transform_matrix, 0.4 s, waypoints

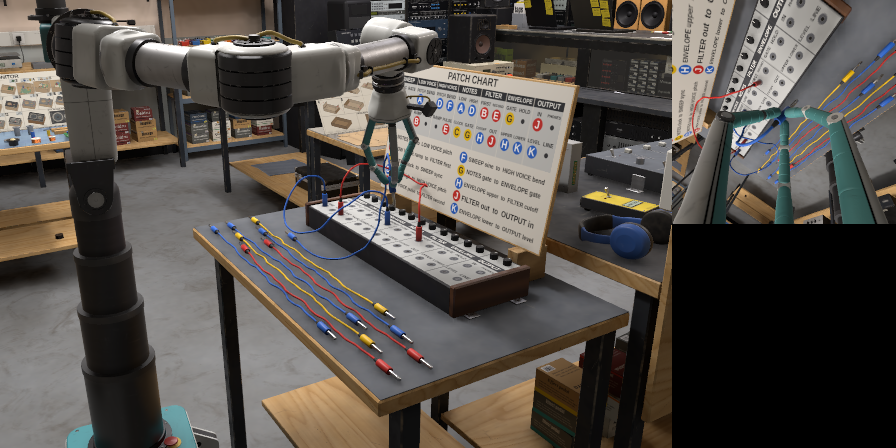R 568 -274 234, 16 23 -96, -97 -17 -20, 10, tips 0 -12 199, 7 4 199, -11 7 200. Base. Camera -19 -1448 607, 34 88 -34, 93 -37 -2
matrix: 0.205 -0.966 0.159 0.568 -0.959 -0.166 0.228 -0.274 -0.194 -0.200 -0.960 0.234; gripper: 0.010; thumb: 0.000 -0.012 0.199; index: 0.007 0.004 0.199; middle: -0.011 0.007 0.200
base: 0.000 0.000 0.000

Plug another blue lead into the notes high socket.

matrix: 0.105 -0.960 0.259 0.630 -0.871 0.037 0.491 -0.194 -0.481 -0.277 -0.832 0.227; gripper: 0.000; thumb: 0.000 -0.006 0.197; index: 0.006 0.004 0.199; middle: -0.004 -0.001 0.197
base: 0.001 0.000 -0.001
